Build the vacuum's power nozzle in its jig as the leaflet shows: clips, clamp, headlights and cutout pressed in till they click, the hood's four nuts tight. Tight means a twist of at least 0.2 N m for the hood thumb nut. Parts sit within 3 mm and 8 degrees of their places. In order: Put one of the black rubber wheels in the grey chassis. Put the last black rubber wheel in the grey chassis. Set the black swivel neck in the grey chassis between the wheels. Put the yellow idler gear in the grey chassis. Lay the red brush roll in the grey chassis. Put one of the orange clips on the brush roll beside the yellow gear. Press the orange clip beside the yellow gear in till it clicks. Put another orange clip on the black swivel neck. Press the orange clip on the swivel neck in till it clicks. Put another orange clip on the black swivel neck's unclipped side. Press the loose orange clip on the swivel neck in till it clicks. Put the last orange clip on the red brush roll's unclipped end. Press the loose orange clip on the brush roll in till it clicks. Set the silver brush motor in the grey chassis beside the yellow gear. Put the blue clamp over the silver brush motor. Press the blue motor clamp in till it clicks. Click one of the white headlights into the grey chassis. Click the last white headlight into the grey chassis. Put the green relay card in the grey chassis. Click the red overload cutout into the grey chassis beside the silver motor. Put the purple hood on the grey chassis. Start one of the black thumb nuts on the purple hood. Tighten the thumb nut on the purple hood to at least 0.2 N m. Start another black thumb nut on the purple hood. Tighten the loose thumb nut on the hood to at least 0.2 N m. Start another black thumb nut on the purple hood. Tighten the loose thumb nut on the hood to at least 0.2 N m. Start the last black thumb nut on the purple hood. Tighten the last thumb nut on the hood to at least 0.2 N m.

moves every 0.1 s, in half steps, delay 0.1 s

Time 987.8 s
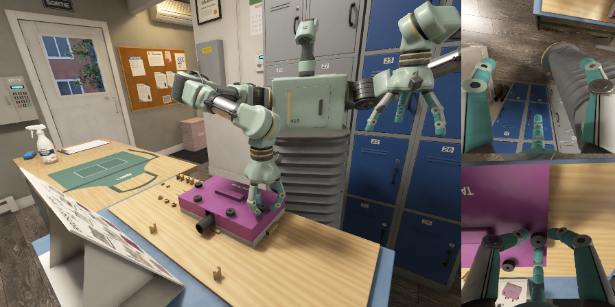C521 R518592378500600500533501406033t500476647i522512647m479513647e468510423 L614543390500600500400500504142t500582647i571459647m429459647e683493399

R499500503500522500500t500506500i495497500m505497500
R499500503500548500500t500505500i495497500m505497500
R501498502500580500500i495497500m505497500
R501498502498606501500t500500499i499500499m505497499
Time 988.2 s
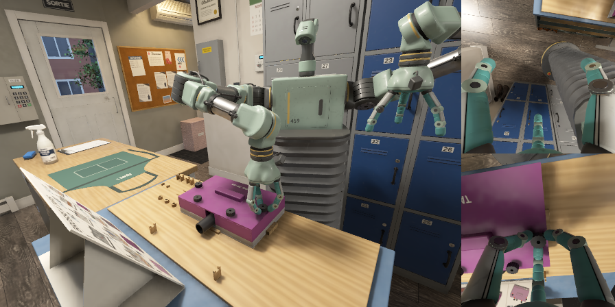C521 R518592378500600501518501402022t500482647i517509648m483510647e468511423 L614543391500600500400500504142t500582647i571459647m429459647e683493399

R501498502498620501500t500506497i492497496m506496496
R499500503498626501500t500515493i482491490m516490490
R499498503499626498500t500521489i475487484m523486484e495528498
R499498503500626500500t500523488i472485482m526485483
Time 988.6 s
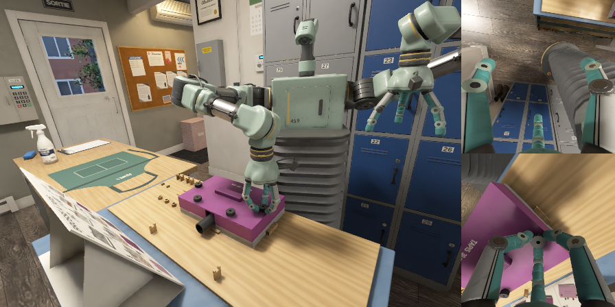C521 R518592378500600500452500412020t500482647i516508647m485509646e467513423 L614543390500600500400500504142t500582647i571459647m429459647e683493399

R499496503500626500500m525485483
R498496501498628501500t500519490i476487485m522486486
R498496501498628501500t500521489i474486483m523485484
R498496501498628501500t500522488i473486482m525484483
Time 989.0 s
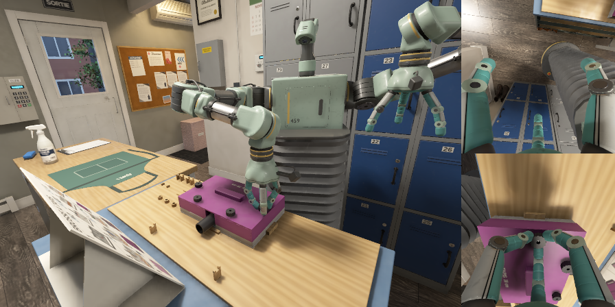C521 R518592378500600500405500467019t500483646i516508646m485509646e466517423 L614543390500600500400500504142t500582647i571459647m429459647e683493399

R498496501500626500500
R498496501500626500500
R499498503500626500500
R499498503500628500500
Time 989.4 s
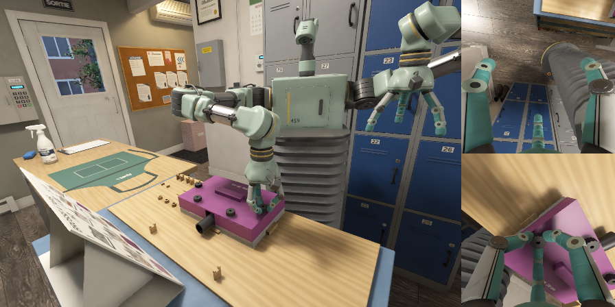C521 R518592378500600500408500539019t500483646i515508646m485509646e465520423 L614543390500600500400500504142t500582647i571459647m429459647e683493399

R499498503500628500500
R499498503500624500500
R499496503500608500500i475485482
R499496503500592500500
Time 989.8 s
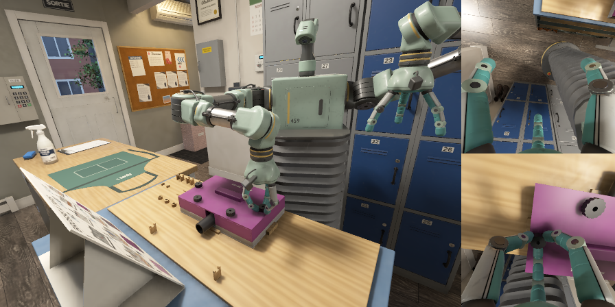C521 R518592378500600500458500591019t500483646i515509646m485509646e464525423 L614543390500600500400500504142t500582647i571459647m429459647e683493399

R499496503500578500500t500519490i477486485m523486485
R499496503500574500500t500516493i482489489m519489489e501524497
R499496503501572502500
R499498503501572502500
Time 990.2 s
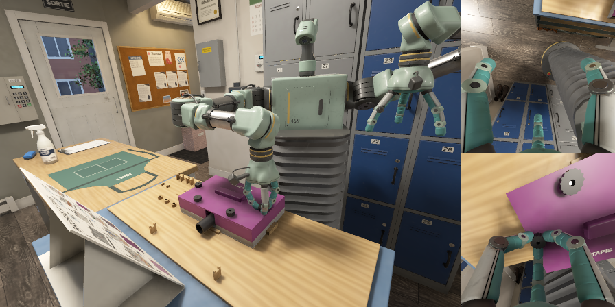C521 R518592378501600500504500600019t500483647i515508646m485509646e464528424 L614543390500600500400500504142t500582647i571459647m429459647e683493399

R499498503500570500500t500516492m518488489
R499498503498570501500i481489489
R499496503498572501500
R499498503500572500500
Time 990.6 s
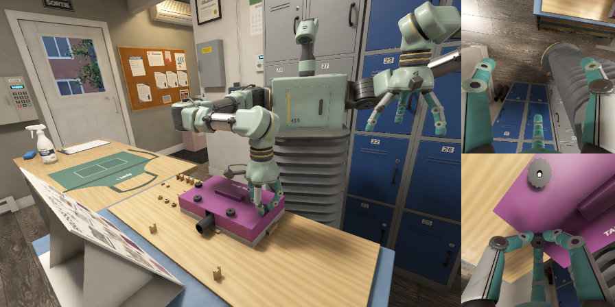C521 R518592378500600500544500590019t500483647i516508646m485509646e464531424 L614543390500600500400500504142t500582647i571459647m429459647e683492399

R499498503500572500500
R499496503500572500500
R499496503500572500500
R499496503500572500500
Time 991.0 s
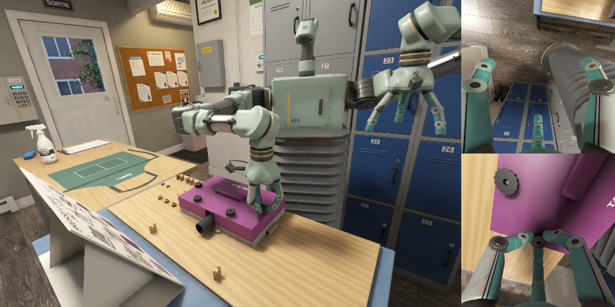C521 R518592378500600500577500564019t500483647i516508647m485509646e464534424 L614543390500600500400500504142t500582647i571459647m429459647e683493399

R499498503500570500500
R499498503500566500500
R499498503500548500500
hold
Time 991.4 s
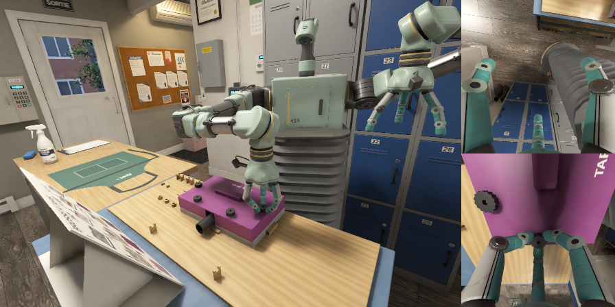C521 R517592378500600500596500528019t500483647i516508647m485509646e464537424 L614543390500600500400500504142t500582647i571459647m429459647e683493399

hold
hold
hold
hold
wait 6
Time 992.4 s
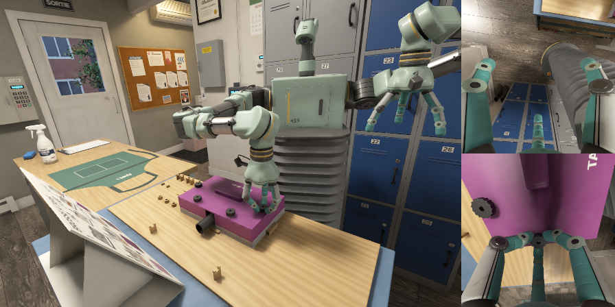C521 R517592378500600500598500522019t500483647i516509647m485509646e464538424 L614543390500600500400500504142t500582647i571459647m429459647e683493399

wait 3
R499496503500520500500
R499496503500540500500
R501496502500558500500
R501496502500562500500
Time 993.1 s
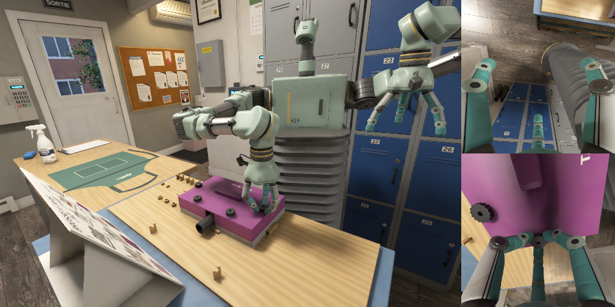C521 R517592378500600500600500509019t500483647i516508647m485509646e464538424 L614543390500600500400500504142t500582647i571459647m429459647e683493399

R501496502500562500500
R499496503500562500500
R499498503500562500500
R499498503498562501500
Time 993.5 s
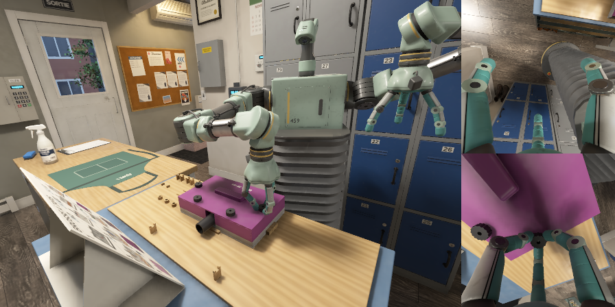C521 R517592378500600501596500473019t500483647i516508647m485509646e465541424 L614543390500600500400500504142t500582647i571459647m429459647e683493399

R501496502498562501500
R501496502500558500500
R501496502500542500500m517486489
Rt500518491i477489487m519485487
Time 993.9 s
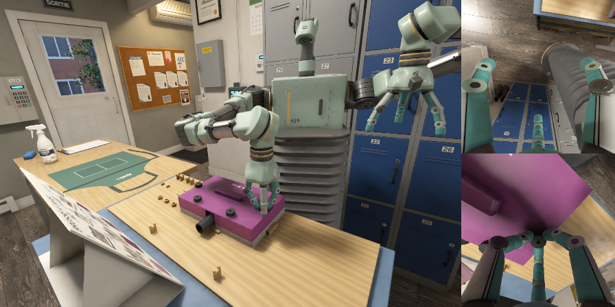C521 R517592378500600500581500441019t500483647i517507647m486510646e465544424 L614543390500600500400500504142t500582647i571459647m429459647e683493399

Rt500520489i474488484m521483484
Rt500522488i472487482m523482483
hold
Rt500517491i478490487m518486488
Rt500506498i492496497m506495497
Rt500499500i501500500m499500500
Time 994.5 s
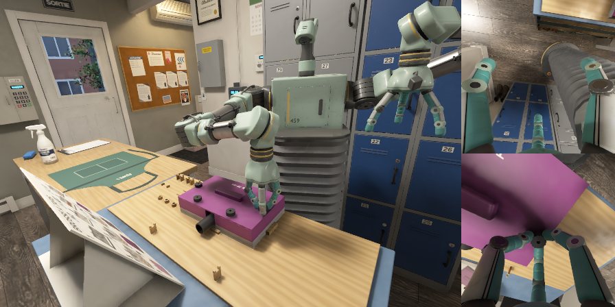C521 R517592378500600500577500437020t500482647i517507647m486510646e465544424 L614543390500600500400500504142t500582647i571459647m429459647e683493399

Rt500498500i502501500m498501500
Rt500497500i503502500m497502500
Rt500496499i503502499m497502499
Rt500493500i504504500m494503500
R499498503t500495500i503504500m495502500
Rt500497500
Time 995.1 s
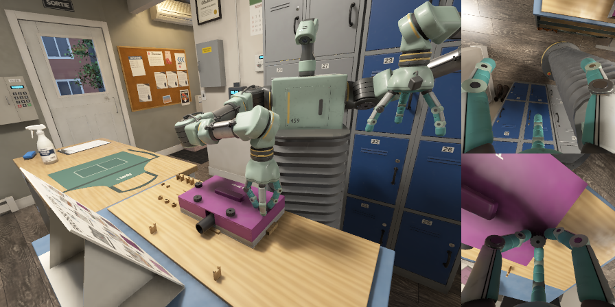C521 R518592378500600500577500437029t500477647i521509647m482512646e465544424 L614543390500600500400500504142t500582647i571459647m429459647e683493399

hold
Rm499500500
hold
R499498503500494500500
R499498503500460500500
R499498503500418500500
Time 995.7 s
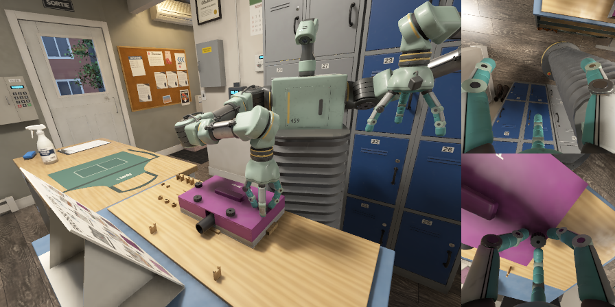C521 R518592378500600500578500437036t500474647i523512647m478513646e465544424 L614543390500600500400500504142t500582647i571459647m429459647e683493399

R499498503500386500500
R499496503500374500500
R501496502499372498500
R501498502499372498500
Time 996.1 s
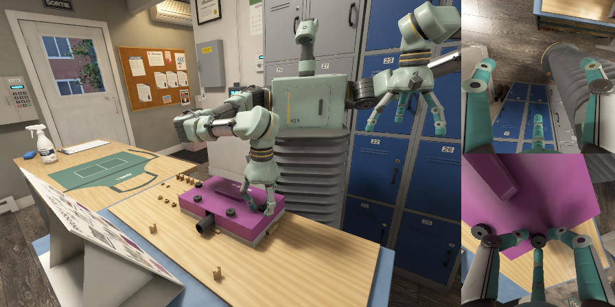C521 R517592378499600500599501486036t500474647i523513647m478513646e464540424 L614543390500600500400500504142t500582647i571459647m429459647e683493399

R501498502500372500500
R499498503500378500500e501478497
R499496503500412500500
hold
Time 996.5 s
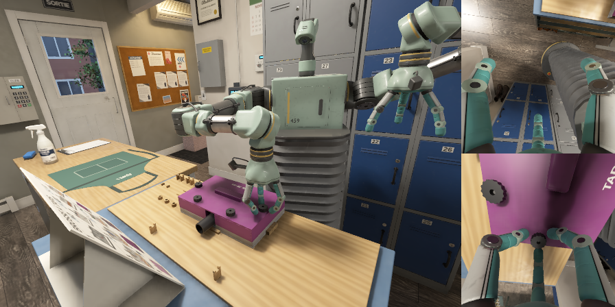C521 R518592378500600500582500557036t500474647i523513647m478513646e464534424 L614543390500600500400500504142t500582647i571459647m429459647e683492399

hold
R499498503500498500500
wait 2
R502498504t500505500i496498500m503498500
R502496504i495498500m504497500
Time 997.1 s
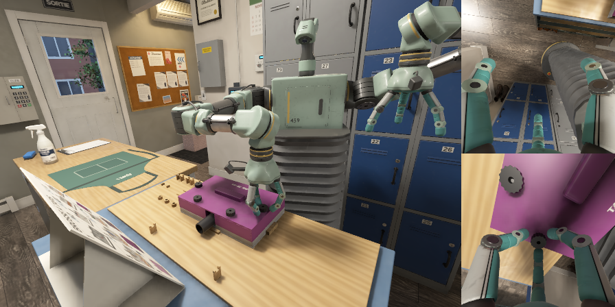C521 R517592378500600500569500573036t500474647i523513647m478513646e464534424 L614543390500600500400500504142t500582647i571459647m429459647e683492399

Rt500505500i495497500
Rt500505500i495497500m504497500
Rt500505500i495497500m504497500
R499498503500502500500t500505500i495497500m504498500
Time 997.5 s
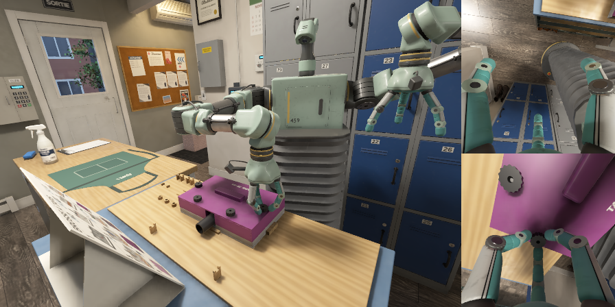C521 R518592378500600500569500572025t500480647i518510647m482511646e464534424 L614543390500600500400500504142t500582647i571459647m429459647e683492399

R499498503500516500500t500500499i499500499m502499500
R499498503500530500500t500509496i488494494m510494495
R499498503500542500500t500517491i479488487m519488488
R501498502500546500500t500523488i472484481m526484482
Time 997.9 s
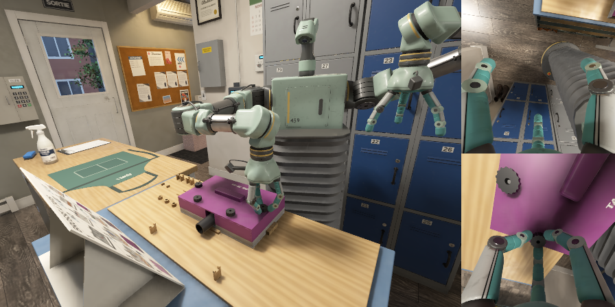C521 R518592378500600500574500567022t500481647i517509647m484510647e464534424 L614543390500600500400500504142t500582647i571459647m429459647e683492399

R501498502500548500500
R501496502500548500500t500518491i476487485m521486486
R500496504500548500500t500514493i479491488m515487490
R500496504500546500500t500517491i475492486m516485488
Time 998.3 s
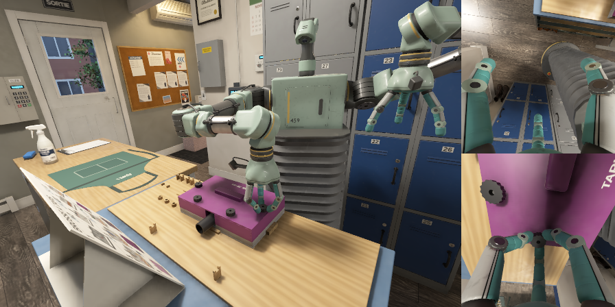C521 R518592378500600500589500545019t500483646i517506647m487511646e464536424 L614543390500600500400500504142t500582647i571459647m429459647e683492399

R500496504500532500500t500519490i472491484m518482486
Rt500521489i470490482m520481484
Ri470491482m520480484
hold
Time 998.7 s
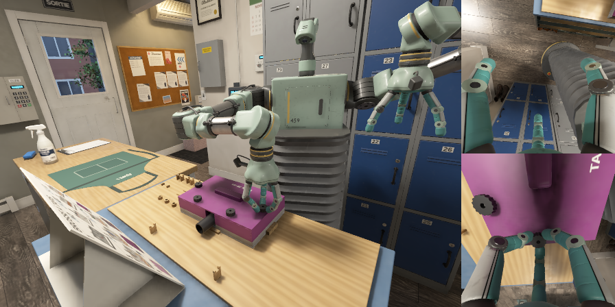C521 R518592378500600500597500526019t500483646i517506646m487511646e464537424 L614543390500600500400500504142t500582647i571459647m429459647e683492399

hold
R499496503500516500500
R499496503500530500500i470492482m519479484
R500496504500542500500
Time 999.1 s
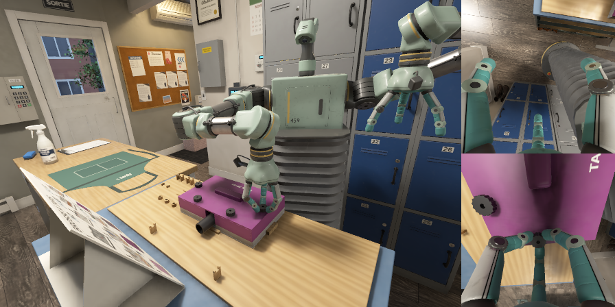C521 R518592378500600500597500525019t500483646i517506646m487511646e464538424 L614543390500600500400500504142t500582647i571459647m429459647e683492399

R500496504498544501500
R500496504498544501500
R499496503500542500500i469493482m519478484
R501496502500530500500
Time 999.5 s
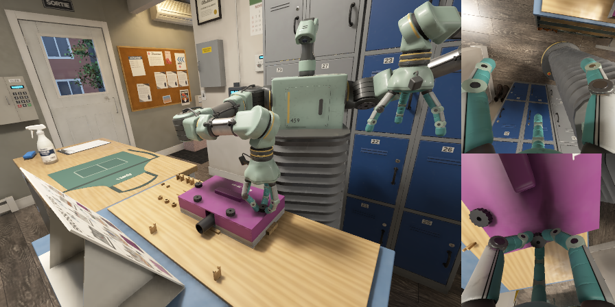C521 R518592378500600500600500501019t500483646i516506646m487511646e464539424 L614543390500600500400500504142t500582647i571459647m429459647e683492399

Rt501521489i469494482m518476483
hold
hold
Ri468495481m518476483
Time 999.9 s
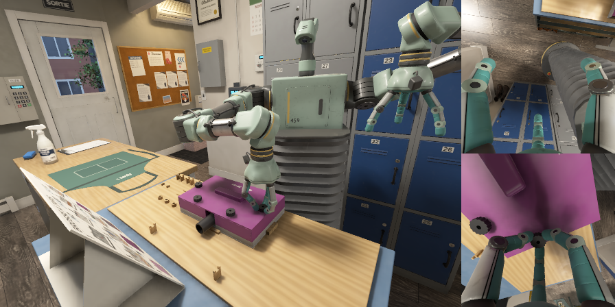C521 R518592378500600500599500488019t500483646i516506646m487511646e465540424 L614543391500600500400500504142t500582647i571459647m429459647e683492399

hold
Rt501521489m517475483
hold
hold
R502494504t500511495i483495492m511489493
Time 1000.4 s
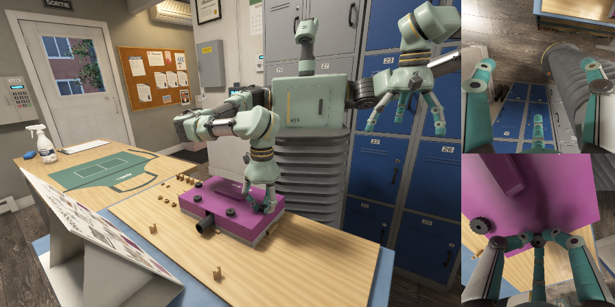C521 R518592378500600500599500489019t500483646i516506646m486510646e465540424 L614543390500600500400500504142t500582647i571459647m429459647e683492399

Rt500501500i500499500m501501500
R502492504t500499500i501501500m499502500
R500488504t500498500i502502500m498501500
R498466505t500497499i502503499m497501499
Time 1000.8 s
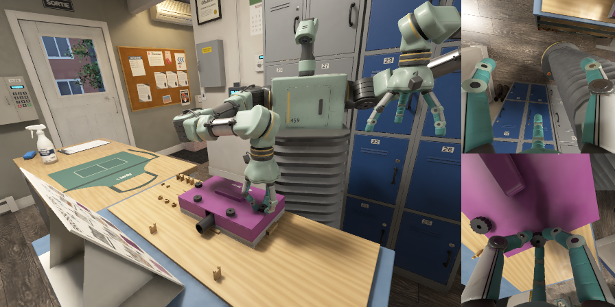C521 R518592378500600500599500488023t500480647i518506647m485512646e465540424 L614543390500600500400500504142t500582647i571459647m429459647e683492399

R494440510t500501499i499500499m501499499
R475424535t500493499i506505500m493503500
R452424561t500485500i513509500m486507501
R428436591t500483500i514510500m484507501
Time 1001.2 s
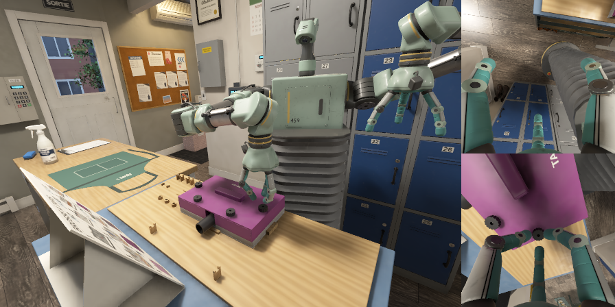C521 R516583381500600500599500488030t500477646i521509646m482513646e463535424 L614543390500600500400500504142t500582647i571459647m429459647e683492399

R416446606i510508500
R410454613t500495500
R411456614
R412458612
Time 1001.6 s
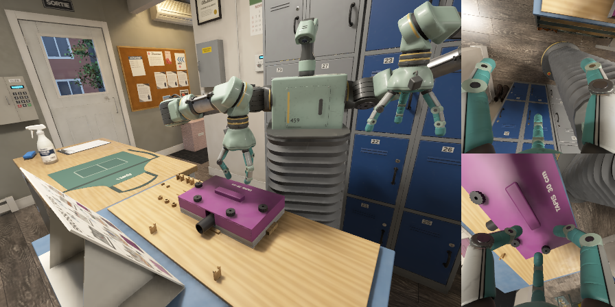C521 R502574398500600499599500488059t500462646i532518646m468519647e450530439 L614543391500600500400500504142t500582647i571459647m429459647e683492399

R413458614
R412458612
R413458614
R416458610
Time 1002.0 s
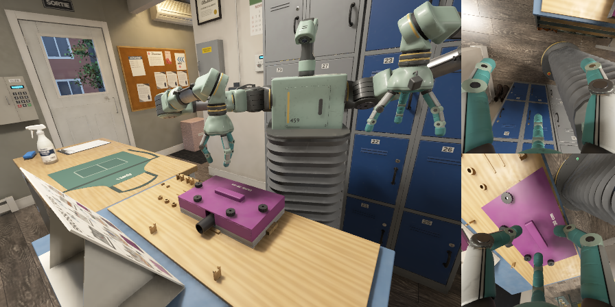C521 R487567417500600499599500488060t500462646i533519646m468519647e439526461 L614543391500600500400500504142t500582647i571459647m429459647e683492399

R421460603
R434466588
R447474570
R469484542
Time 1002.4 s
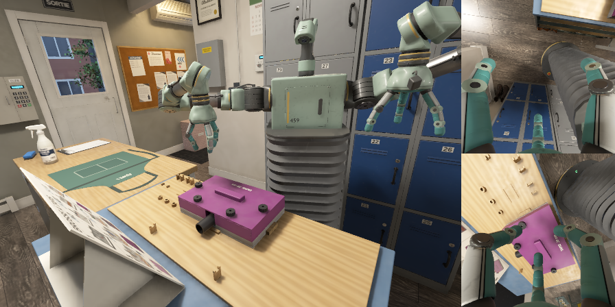C521 R474561433500600499599500488060t500462646i533519646m468519647e434523485 L614543391500600500400500504142t500582647i571459647m429459647e683492399

R485490520
hold
hold
R503498501500500500500
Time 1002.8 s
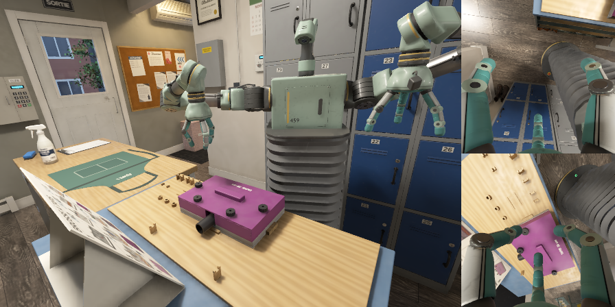C521 R471560437500600500599500488060t500462646i533519646m468519647e434523492 L614543390500600500400500504142t500582647i571459647m429459647e683492399

hold
hold
hold
hold
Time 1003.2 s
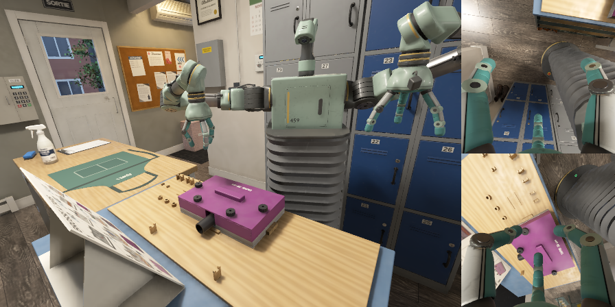C521 R471560437500600500599500488060t500462646i533519646m468519647e434523492 L614543391500600500400500504142t500582647i571459647m429459647e683492399

hold
hold
hold
hold
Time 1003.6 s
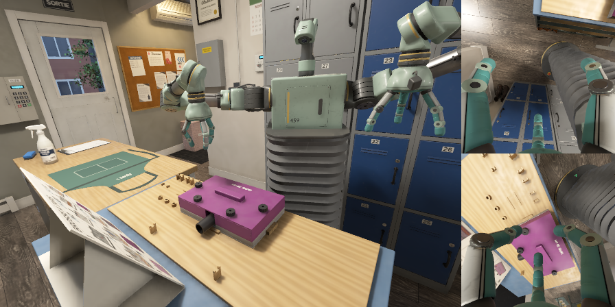C521 R471560437500600500599500488060t500462646i533519646m468519647e434523492 L614543391500600500400500504142t500582647i571459647m429459647e683492399

done
